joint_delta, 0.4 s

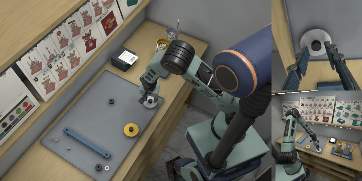R joints -60 43 -28 122 14 16 65, 412 192 48, 21 -16 -96, 62 78 0, 40. Torso joints 386. Base. Camera -323 571 1252, 55 -22 -81, -37 -93 0

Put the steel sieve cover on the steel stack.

R509511509494506496500500 B500500500
